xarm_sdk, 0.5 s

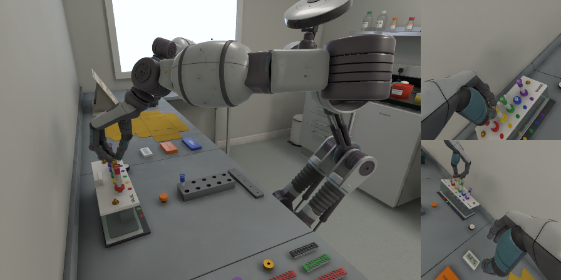R 799 -101 246, 0 0 -100, 82 57 0, 52, tips 21 22 153, 33 94 154, 9 95 154. L 869 346 217, 5 0 -100, -100 0 -5, 2, tips 22 -48 153, 33 -70 154, 9 -71 154. Base. Camera 704 1021 544, -15 -90 -40, -99 16 1
right.set_servo_cartesian([799.3, -101.2, 245.8, 179.9, -0.1, 125.0])
right.set_gripper_position(371)
right.move_thumb(21.2, 21.8, 153.0)
right.move_index(33.4, 93.6, 154.3)
right.move_middle(9.2, 94.6, 154.3)
left.set_servo_cartesian([869.4, 346.0, 217.4, -176.9, 0.1, -89.9])
left.set_gripper_position(14)
left.move_thumb(22.1, -48.1, 152.5)
left.move_index(33.0, -70.4, 153.8)
left.move_middle(9.0, -70.5, 153.8)
base.move(0.0, 0.0, 0.0)

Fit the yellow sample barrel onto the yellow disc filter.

right.set_servo_cartesian([799.4, -101.2, 245.1, 180.0, -0.1, 125.0])
right.set_gripper_position(369)
right.move_thumb(21.4, 21.9, 152.9)
right.move_index(33.4, 93.7, 154.7)
right.move_middle(9.2, 93.9, 153.9)
left.set_gripper_position(172)
left.move_thumb(21.1, -36.0, 153.5)
left.move_index(34.2, -81.2, 154.7)
left.move_middle(9.0, -81.1, 154.8)
